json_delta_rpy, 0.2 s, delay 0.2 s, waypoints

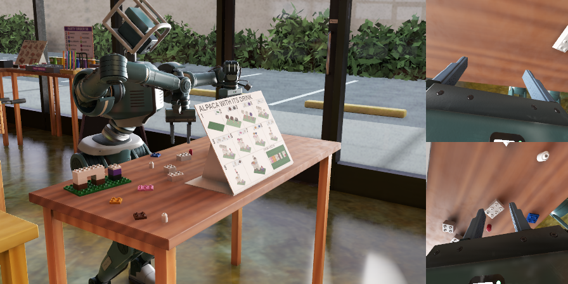R 337 -36 84, 1 -1 -100, -66 -75 1, 48. L 269 351 117, -1 0 -100, 0 -100 0, 110. Base. Camera 1520 -1263 503, -62 74 -24, 77 64 1

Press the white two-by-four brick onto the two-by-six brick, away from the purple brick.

{"right": {"position": {"x": 2.5, "y": 90.7, "z": -3.7}, "rotation": {"roll": 0.5, "pitch": 0.1, "yaw": 17.0}}, "left": {"position": {"x": 0.1, "y": 0.0, "z": 0.1}, "rotation": {"roll": -0.1, "pitch": -0.5, "yaw": 0.0}}, "base": {"forward": 0.1, "left": 0.3, "turn_left": 0.0}}
